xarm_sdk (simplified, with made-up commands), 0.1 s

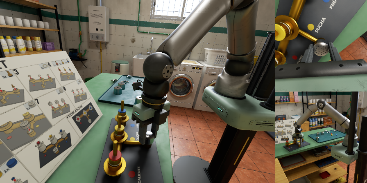R 514 329 917, 0 0 -100, -80 -61 0, 39. Base. Camera 578 654 1210, -5 -92 -39, -100 2 8
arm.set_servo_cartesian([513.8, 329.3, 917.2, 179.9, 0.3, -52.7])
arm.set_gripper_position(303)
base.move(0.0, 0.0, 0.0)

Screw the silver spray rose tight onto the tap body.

arm.set_servo_cartesian([514.6, 328.1, 916.2, 179.8, 0.1, -81.2])
arm.set_gripper_position(242)
base.move(-0.2, 0.0, 0.0)
